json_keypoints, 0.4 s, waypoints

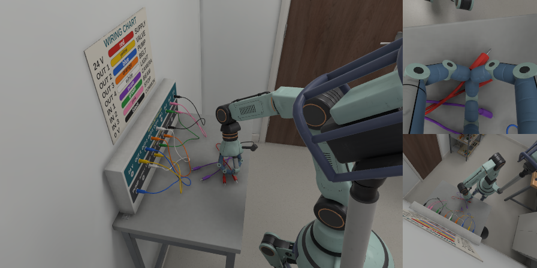R 350 -24 21, -24 30 -92, 35 91 20, 2, tips 0 -8 132, 8 5 129, -7 7 133. Base. Camera 131 664 829, 35 -68 -64, -89 -45 -2
{"arm": {"points": [379.3, -59.7, 132.0, 346.2, -33.8, 19.1, 353.9, -13.8, 23.5], "thumb": [0.0, -7.8, 132.3], "index": [7.9, 4.7, 128.6], "middle": [-6.6, 7.2, 132.6]}, "base": [0.0, 0.0, 0.000]}

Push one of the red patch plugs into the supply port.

{"arm": {"points": [375.9, -57.4, 115.4, 339.9, -35.0, 2.8, 345.1, -16.1, 6.6], "thumb": [0.0, -9.5, 130.3], "index": [10.2, 6.0, 130.1], "middle": [-6.6, 3.7, 129.1]}, "base": [0.1, 0.0, 0.000]}
